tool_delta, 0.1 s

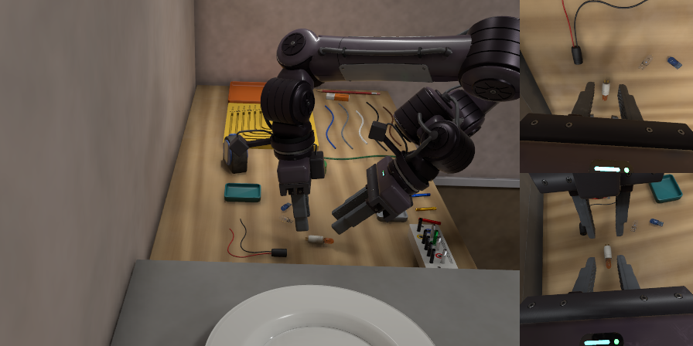R 152 547 863, -71 70 8, 12 0 99, 31. L 89 550 872, 17 98 -2, 12 0 99, 34. Camera 1450, 2 47 88, 100 -3 0

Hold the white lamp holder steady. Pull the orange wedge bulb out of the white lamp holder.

R496501510 L497500508
